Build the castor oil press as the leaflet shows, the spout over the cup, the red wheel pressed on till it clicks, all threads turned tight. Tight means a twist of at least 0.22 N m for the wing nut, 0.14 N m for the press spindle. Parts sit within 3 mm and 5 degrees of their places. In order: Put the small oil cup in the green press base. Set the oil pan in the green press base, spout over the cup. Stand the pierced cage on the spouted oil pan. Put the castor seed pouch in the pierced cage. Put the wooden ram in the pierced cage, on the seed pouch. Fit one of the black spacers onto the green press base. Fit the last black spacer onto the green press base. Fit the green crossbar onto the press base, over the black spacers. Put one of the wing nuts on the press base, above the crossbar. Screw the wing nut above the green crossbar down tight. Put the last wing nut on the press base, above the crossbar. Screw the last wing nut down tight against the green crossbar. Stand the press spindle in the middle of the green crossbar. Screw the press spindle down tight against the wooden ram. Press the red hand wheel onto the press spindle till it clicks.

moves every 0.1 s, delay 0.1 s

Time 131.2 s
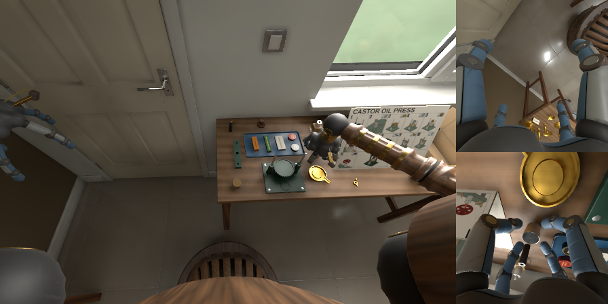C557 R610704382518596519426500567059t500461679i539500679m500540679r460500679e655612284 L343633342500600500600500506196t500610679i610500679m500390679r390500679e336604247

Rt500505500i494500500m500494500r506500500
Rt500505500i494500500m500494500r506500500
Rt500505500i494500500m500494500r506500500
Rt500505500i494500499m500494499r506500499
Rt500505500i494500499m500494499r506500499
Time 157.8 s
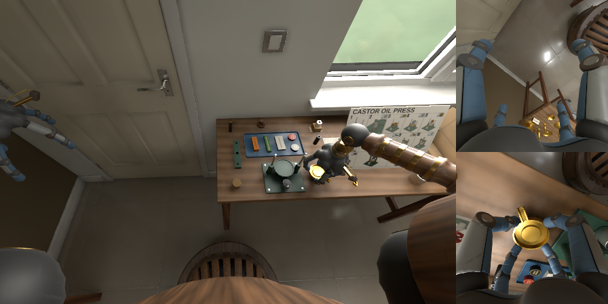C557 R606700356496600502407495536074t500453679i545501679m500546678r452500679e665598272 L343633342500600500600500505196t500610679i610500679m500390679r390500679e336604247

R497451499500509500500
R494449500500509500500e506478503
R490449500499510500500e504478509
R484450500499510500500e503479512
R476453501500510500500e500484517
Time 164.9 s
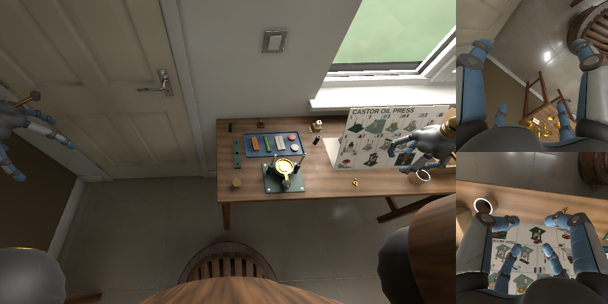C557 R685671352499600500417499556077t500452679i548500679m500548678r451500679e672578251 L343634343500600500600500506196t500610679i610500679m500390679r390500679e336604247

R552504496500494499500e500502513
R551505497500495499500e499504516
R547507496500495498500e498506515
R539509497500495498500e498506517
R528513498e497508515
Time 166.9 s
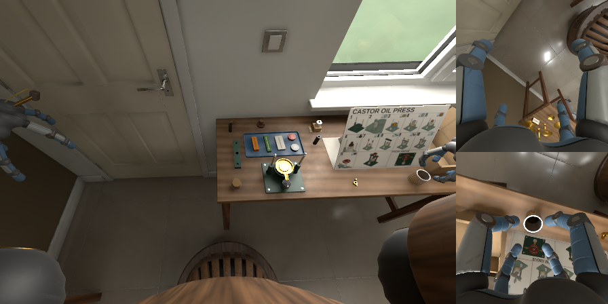C557 R720682349500600500411500546077t500452679i548500679m500548678r451500679e670584262 L343633342500600500600500506196t500610679i610500679m500390679r390500679e336604247

R497520499501500500500
R497526499
R499524499
R499521499500500500500e496510509
R499518499
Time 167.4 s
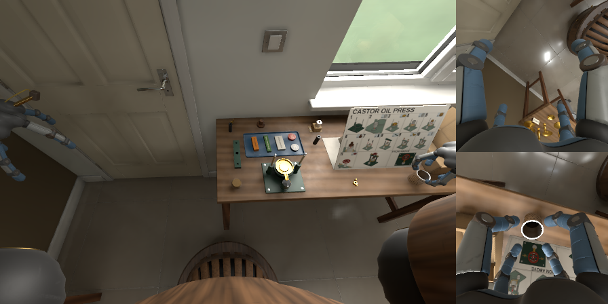C557 R719694349499600500411499546077t500452679i548500679m500548678r451500679e668591265 L343633342500600500600500506196t500610679i610500679m500390679r390500679e336604247

R499513500
R499510499
R500504499
hold
hold
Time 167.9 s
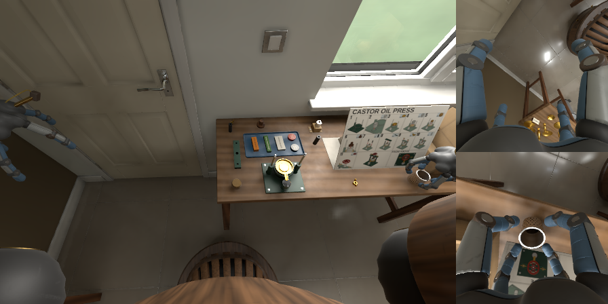C557 R719700350500600500411500546077t500452679i548500679m500548678r451500679e667594266 L343634342500600500600500506196t500610679i610500679m500390679r390500679e336604247

Rt500504499i498500500m500498500r502500500
Rt500506499i496500500m500496500r504500500
Rt500505500i496500500
Rt500504500i496500500m500496500r504500500
R499499499t500504500i496500500m500496500r504500500
Rt500505500i496500500m500496500r504500500
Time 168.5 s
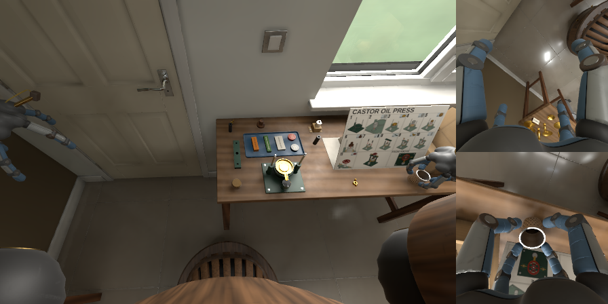C557 R719700350500600500411500546064t500459679i543500679m500543678r456500678e667594266 L343634342500600500600500506196t500610679i610500679m500390679r390500679e336604247

Rt500504500i496500500m500496500r504500500
Rt500504500i496500500m500496500r504500500
Rt500504500i496500500m500496500r504500500
Rt500504500i496500500m500496500r504500500
Rt500499500i496500500m500496500r504500500
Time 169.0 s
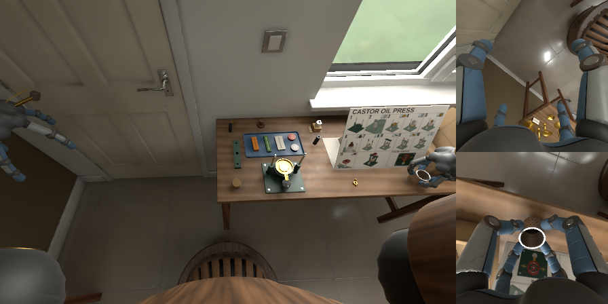C557 R719700350500600500411500546053t500465679i537500679m500537679r463500679e667594266 L343634342500600500600500506196t500610679i610500679m500390679r390500679e336604247

Ri496500500m500501500r504500500
Ri501500500r501500500
Rt500506498i494500497m500493497r506500497
Rt500511497i487500495m500486495r512500495
Rt500514495i482500493m500481493r517500493
Rt500512495i483500493r517500493
hold
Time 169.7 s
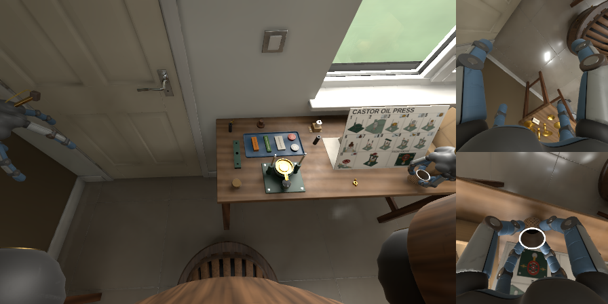C557 R719700350500600500411500546050t500466678i535500678m500536678r465500678e667594266 L343634342500600500600500506196t500610679i610500679m500390679r390500679e336604247

hold
R500487499
R497475499
R486467500e507481486
R472467501e507481482
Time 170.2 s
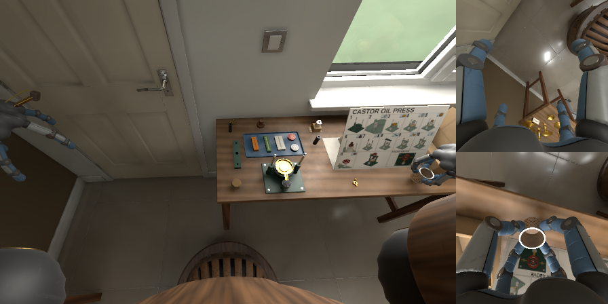C557 R716692350500600500411500546050t500466678i535500678m500535678r465500678e668589262 L343633342500600500600500506196t500610679i610500679m500390679r390500679e336604247

R461470501e506483481
R453475502e504486483
R450479503e503488487
R449480503e502490489
R449481502e502490493
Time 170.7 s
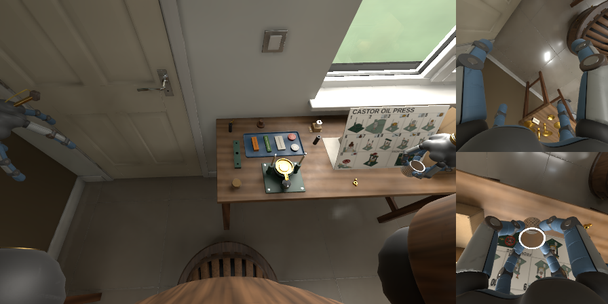C557 R692679351501600500411501546050t500466678i535500678m500535678r465500678e671581252 L343633343500600500600500506196t500610679i610500679m500390679r390500679e336604247

R449482502e501493495
R448482503e501493500
R448482503e501493503
R448482503e501494505
R448482503e501493507
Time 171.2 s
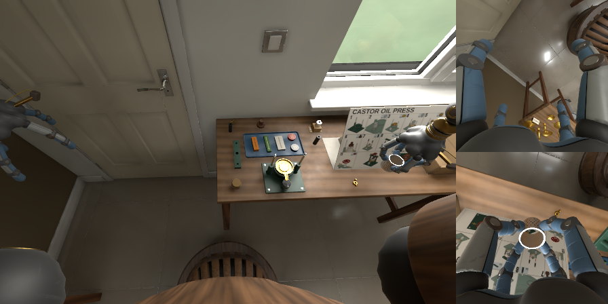C557 R664670353501600501411500546050t500466678i535500678m500535678r465500678e672577251 L343633342500600500600500506196t500610679i610500679m500390679r390500679e336604247

R449482503e501493510
R449482503e500495515
R448483503e500497515
R449482503e499497520
R449482503e499496522
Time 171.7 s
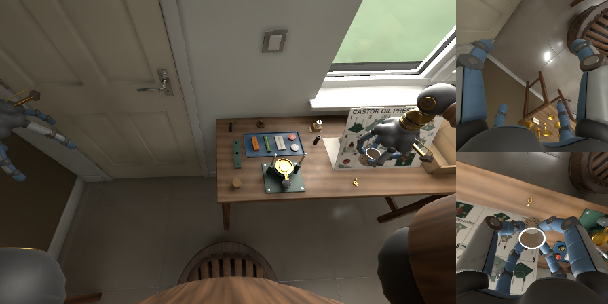C557 R636661354501600501411500546050t500466678i535500678m500535678r465500678e672574257 L343633342500600500600500506196t500610679i610500679m500390679r390500679e336604247

R449482503i484499493r516501494e498497525
R449483502e497495528
R449483502e496496530
R450482502e495496532
R449483503e493497536
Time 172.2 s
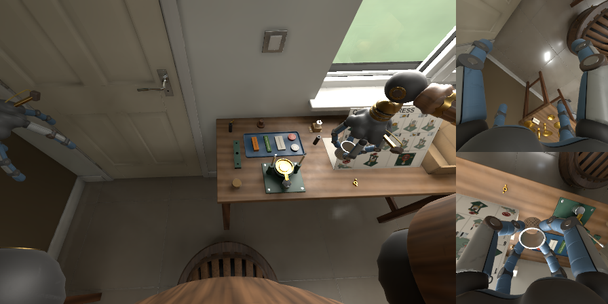C557 R608652356500600500411500546050t500466678i535500678m500535678r465500678e670571272 L343634342500600500600500506196t500610679i610500679m500390679r390500679e336604247

R449484503e492497537
R449486502e488499541
R448493502e486503542
R449501502e483508543
R453514502e481513541
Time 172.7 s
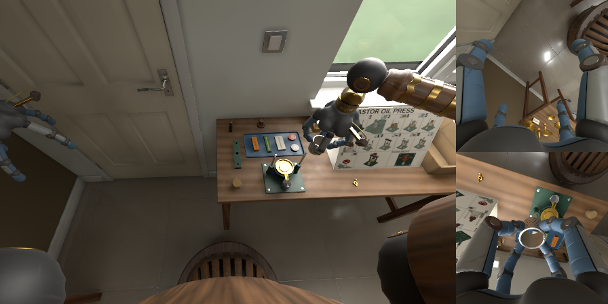C557 R580647358500600500411500546050t500466678i535500678m500535678r465500678e663572295 L343634342500600500600500506196t500610679i610500679m500390679r390500679e337604247

R459527502e482521534
R471536501e485525523
R481542500e488527514
R490540499e492525506
R496536499e495522501
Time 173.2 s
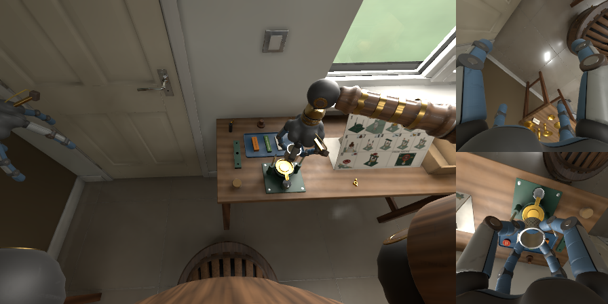C557 R565667358500600500411500546050t500466678i535500678m500535678r465500679e655584306 L343634342500600500600500506196t500610679i610500679m500390679r390500679e337604246

R499530499501500501500e496517499
R500524499
R501517499
R501512499
R501505499
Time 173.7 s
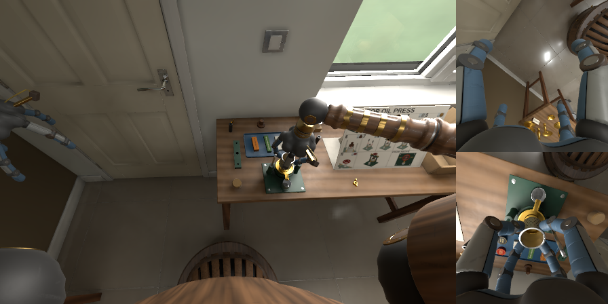C557 R565680358499600500411499546050t500466678i535500678m500535678r465500679e653591306 L343634342500600500600500506196t500610679i610500679m500390679r390500679e337604246

R501500499
hold
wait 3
R502499499
hold
hold
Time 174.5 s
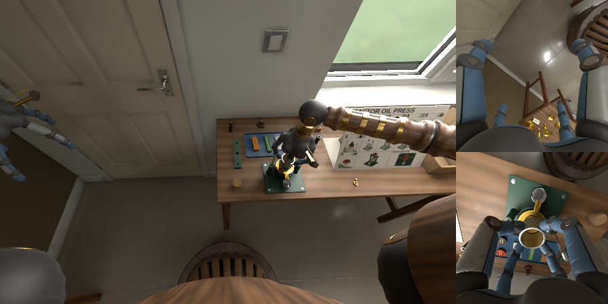C557 R565680358499600501411499546050t500466678i535500678m500535678r465500679e654592305 L343634342500600500600500506196t500610679i610500679m500390679r390500679e337604247

hold
R501501499
R501504499500500499500
R500508498
R500511498m501482492r516501493
R500510499
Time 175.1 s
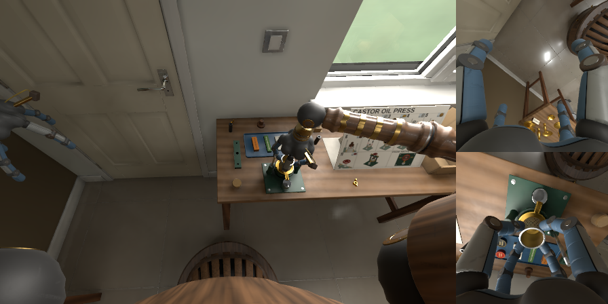C557 R565684358500600500411500546050t500466678i535500678m500535678r465501678e653594305 L343634342500600500600500506196t500610679i610500679m500390679r390500679e337604246

R501507500
R501503499
hold
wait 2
R501500499t500506498i492500497m500491497r508500497
Rt500501500i499500500m500499500r501500500
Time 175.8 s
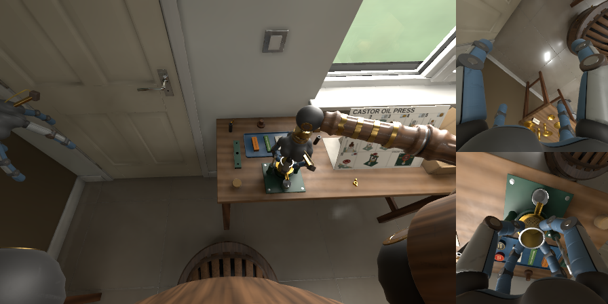C557 R565686358500600501411500546052t500465679i536500679m500536679r464500679e653595305 L343634342500600500600500506196t500610679i610500679m500390679r390500679e337604247

Rt500499500i501500500m500501500r499500500
Rt500498500i501500500m500501500r499500500
Rt500498499i502500499m500502499r498500499
Rt500498500i502500500m500502500r497500500
Rt500493500i507500500m500507500r493500500
Rt500493500
Rm500504500
hold
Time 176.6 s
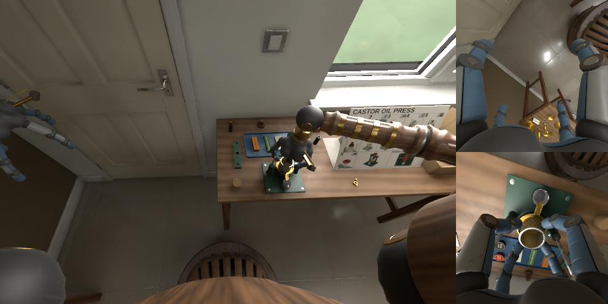C557 R565686358500600500411500546067t500457679i543500679m500543679r457500679e653595305 L343634342500600500600500506196t500610679i610500679m500390679r390500679e337604247

hold
hold
R500486499t500501500i498500500m500498500r502500500
R500471499t500505499i492500498m500493498r508500498
R498460499t500501500i498500500m500498500r502500500e503479506
R495455497i501500501m500501501r498500501e501476509
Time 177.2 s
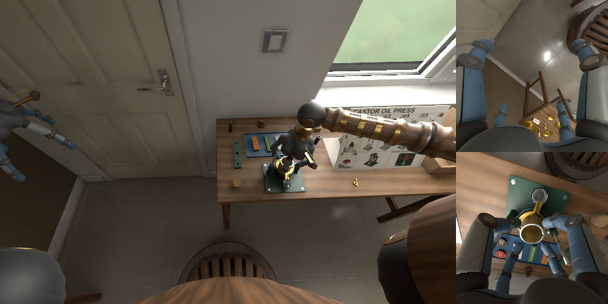C557 R565678358500600501411500546062t500459678i540500678m500540678r461500678e654589306 L343634342500600500600500506196t500610679i610500679m500390679r390500679e337604247

R487453495e497477514
R479457493e491482520
R467470489i501500500e484491527
R456486487e476500534
R452503485
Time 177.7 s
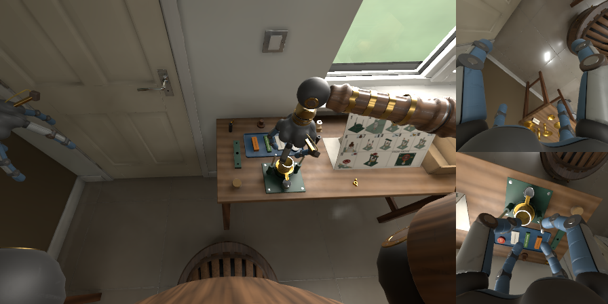C557 R553658355500600501411500546065t500457678i542500679m500542679r457500679e648582318 L343634342500600500600500506196t500610679i610500679m500390679r390500679e337604247

R453514485
R455522486
R457525486
R459526486e464522523
R461526487e465521520
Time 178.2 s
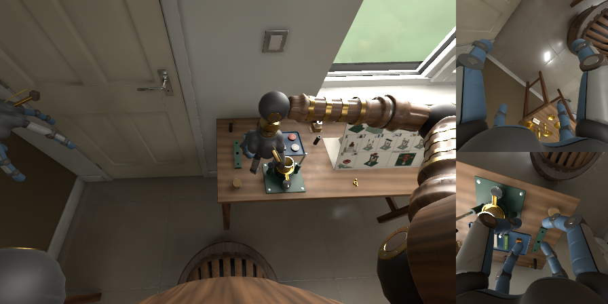C557 R527667347501600500411501546065t500457678i543500679m500542679r457500679e628593334 L343634342500600500600500506196t500610679i610500679m500390679r390500679e337604246

R466525489500500501500e468521515
R472524490e473521510
R481523493e481517505
R490523495e489514501
R496519498
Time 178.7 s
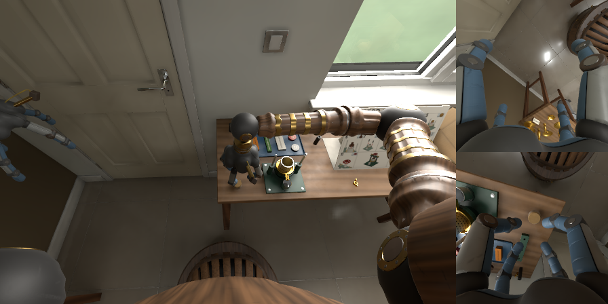C557 R512682342501600500411501546065t500457678i543500679m500542679r457500679e615603339 L343634342500600500600500506196t500610679i610500679m500390679r390500679e337604246

R500514498
R501507499
hold
hold
hold
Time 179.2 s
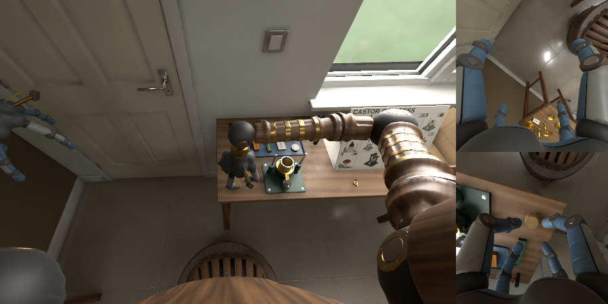C557 R511687342500600500411500546065t500457678i543500679m500542679r457500679e615605338 L343633342500600500600500505196t500610679i610500679m500390679r390500679e337604247

R502510499
R502521499
R501525499
R501524499
R501521499
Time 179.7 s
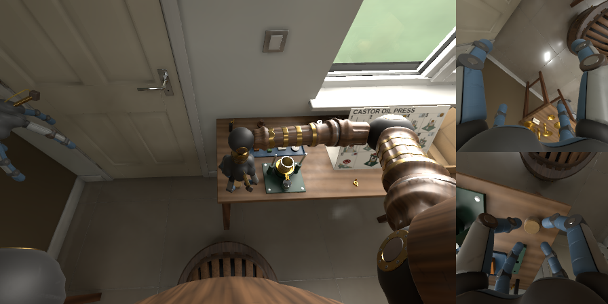C557 R511697342500600500411500546065t500457678i543500679m500542679r457500679e614610336 L343633342500600500600500506196t500610679i610500679m500390679r390500679e337604247

R501518499
R501514499
R501510499e498502500
R501505499
hold
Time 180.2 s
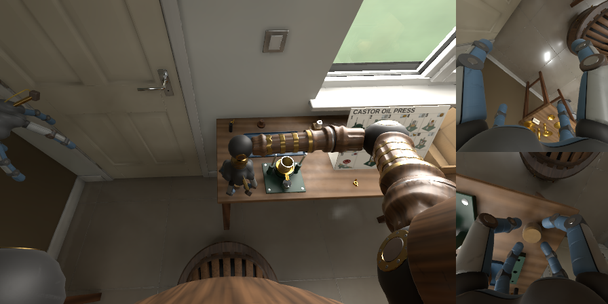C557 R511704342500600500411500546065t500457678i543500679m500542679r457500679e613613335 L343634342500600500600500506196t500610679i610500679m500390679r390500679e337604247

hold
Rt500502501i497500500m500497500r504500500
Rt500504501i495500500m500494500r506500500
Rt500505500i495500500r506500500
Rt500506500i495500500m500494500r506500500
Rt500506500i495500500m500494500r506500500
Rt500506500i495500500m500494500r506500500
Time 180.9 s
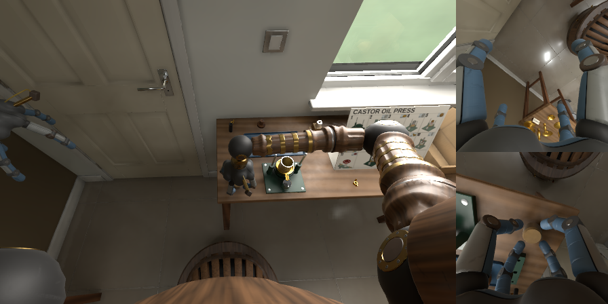C557 R511704342500600500411500546052t500464679i537500679m500535679r464500679e613613335 L343634342500600500600500506196t500610679i610500679m500390679r390500679e337604247

Rt500506500i494500500m500494500r506500500
Rt500506500i494500500m500494500r506500500
Rt500506500i494500500m500494500r506500500
Rt500502499i497500499m500496499r503500499
Rt500505497i493500496m500492496r508499496
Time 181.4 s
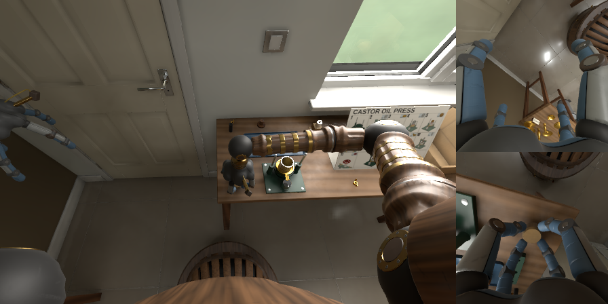C557 R511704342500600500411500546040t500470680i531500680m500530681r471501680e613613335 L343634342500600500600500506196t500610679i610500679m500390679r390500679e337604247

Rt500508495i489500494m500488493r512499493
Rt500509495i487500494m500487493r513500493
hold
Ri488500495
Rm500488495r512500495
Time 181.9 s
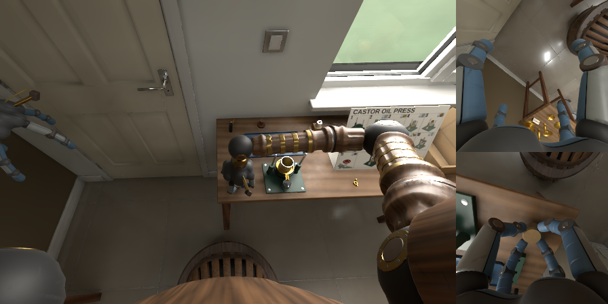C557 R511704342500600500411500546038t500471678i530500679m500528679r472500679e613613335 L343634342500600500600500506196t500610679i610500679m500390679r390500679e337604247

hold
R501498499
R501487499
R501474500
R502463500
R503455500e505479508
R507450501e508474508
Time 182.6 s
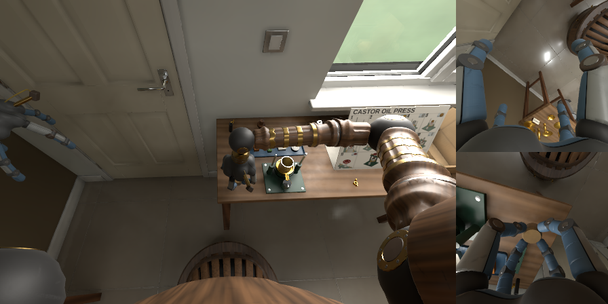C557 R512689342500600500411500546038t500471678i530500679m500528679r472500679e615606337 L343634342500600500600500505196t500610679i610500679m500390679r390500679e337604246

R512448502e513473505
R519449504e517471501
R526452507499500500500e523470496
R534458509
R540465511
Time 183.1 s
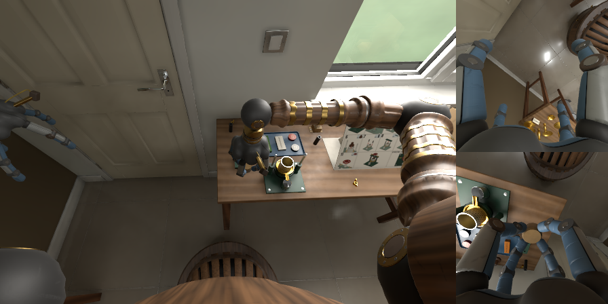C557 R523663346500600500411500546038t500471678i530500679m500529679r472500679e627591335 L343634342500600500600500506196t500610679i610500679m500390679r390500679e337604246

R546474513
R551482514
R553490515e536484467
R553497515e532487466
R550507514500500499500e527495467
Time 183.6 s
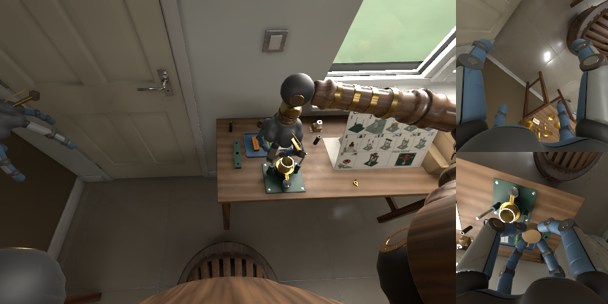C557 R550654354500600499411500546038t500471678i530500679m500529679r472500679e648582318 L343633342500600500600500505196t500610679i610500679m500390679r390500679e337604247

R545516512e520501471
R533525508e513508478
R521530505e505512487
R510529502e499514495
R503525500e497513499
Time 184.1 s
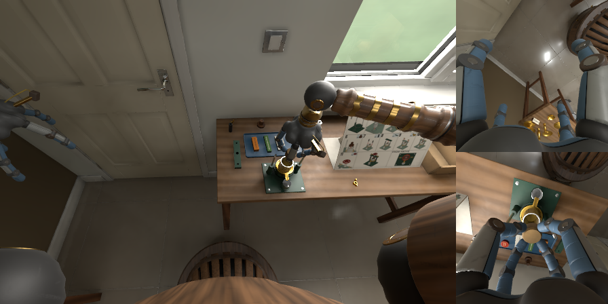C557 R565668358500600499411500546038t500471678i530500679m500529679r472500679e654586306 L343634342500600500600500506196t500610679i610500679m500390679r390500679e336604247

R501519499
R501513499
R500507499
hold
hold
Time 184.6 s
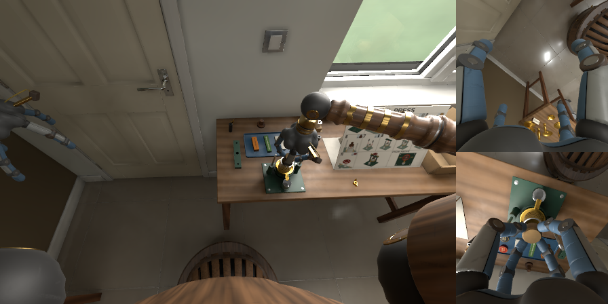C557 R565674358500600500411501546038t500471678i530500679m500529679r472500679e654590306 L343633342500600500600500506196t500610679i610500679m500390679r390500679e337604247

hold
R501501499
R500504499
R500509499
R501512499
R501511499
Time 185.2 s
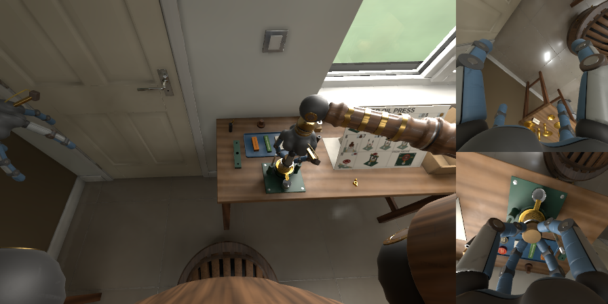C557 R565678358500600500411500546038t500471678i530500679m500529679r472500679e653592305 L343633342500600500600500506196t500610679i610500679m500390679r390500679e337604247

R501508499
R501504499
hold
hold
Rt500506498i491499496m501491496r509501496
Rt500502500i497500499m500497499r503500499
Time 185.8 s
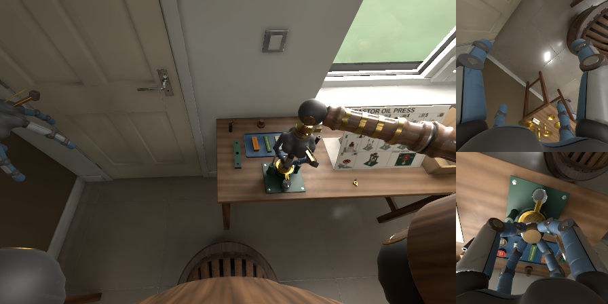C557 R565680358500600500411501546038t500471679i530500679m500529679r472500679e653593305 L343633342500600500600500506196t500610679i610500679m500390679r390500679e337604247

Rt500499500i501500500m500501500r499500500
Rt500499499i501500500m500501500r499500500
Rt500498499i502500500m500502500r498500500
Rt500498500i502500500m500502500r498500500
Rt500495500i505500500m500506500r493500500
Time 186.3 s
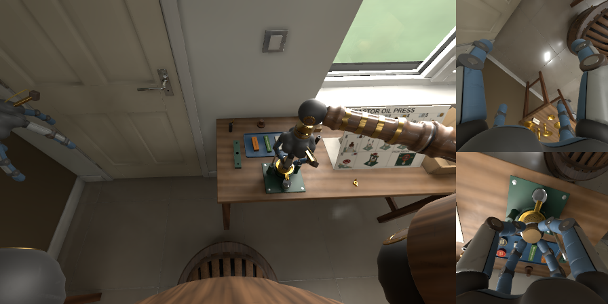C557 R565680358500600500411501546044t500468679i533500679m500531679r469500679e653593305 L343633342500600500600500506196t500610679i610500679m500390679r390500679e337604247

Rt500495500
hold
hold
hold
hold
R500487500t500504501i495500500m500496500r505500500
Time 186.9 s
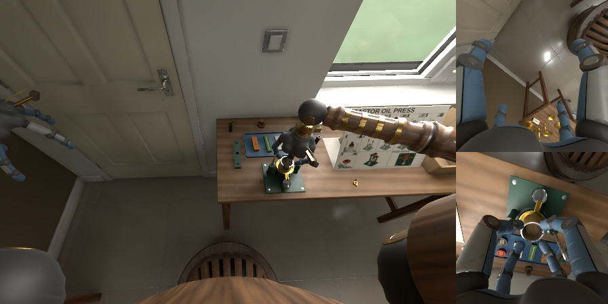C557 R565680358500600500411501546054t500463679i537500679m500537679r463500679e653593305 L343633342500600500600500506196t500610679i610500679m500390679r390500679e337604247

R499475504
R496474518501500500500t500501500i497500499m500496499r503500499
R493479533502501500500t500505498i492500497m500492497r508500497e489488523
R490487542504504501500t500501500i499500500m500499500r501500500e485493525
R488494547506505501500e483499524
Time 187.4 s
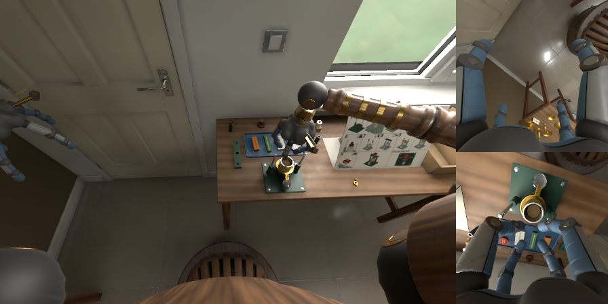C557 R562669372500600503412499548041t500469678i529500678m500529678r471500678e649588314 L343634342500600500600500506196t500610679i610500679m500390679r390500679e337604247

R488499547508506502500e482504521
R489502547508506502500
R489505547508506501500
R489506548508506501500
R489507548509506501500e479507519
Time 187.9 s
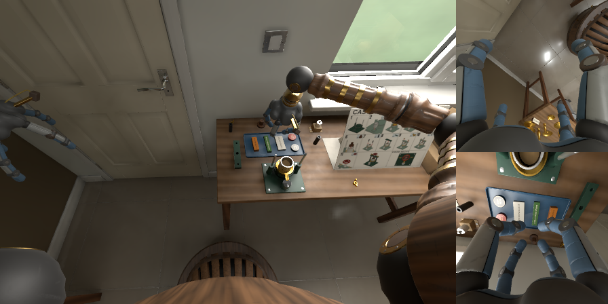C557 R555671399499599515418490557045t500467679i531500679m500532679r468500679e639591325 L343634342500600500600500506196t500610679i610500679m500390679r390500679e337604246

R489508548509506502500e478506519
R489508546508505502500
R490509543508505501500
R491511539508505501500
R493512533506504501500e479508513
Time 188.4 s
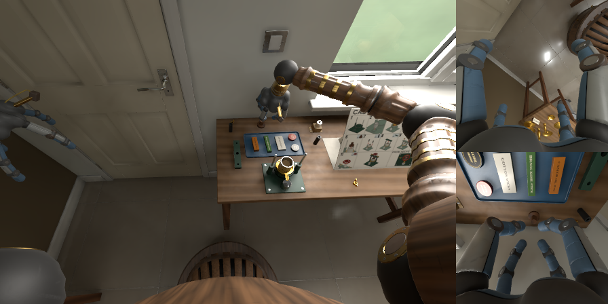C557 R548676424499596528425481563045t500467679i531500679m500532679r468500679e626595334 L343634342500600500600500506196t500610679i610500679m500390679r390500679e337604246

R496515522504502501500e483507510
R498518513
R500518505
R501514501
R501508499
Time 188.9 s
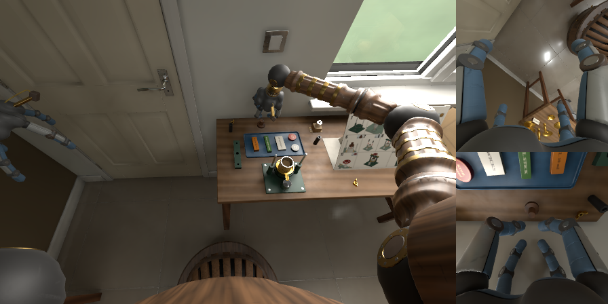C557 R547684431498595531426478564045t500467679i531500679m500532679r468500679e621599336 L343634342500600500600500506196t500610679i610500679m500390679r390500679e337604246

hold
hold
hold
R501514499500501500500
R502528498
R502532498e491515500
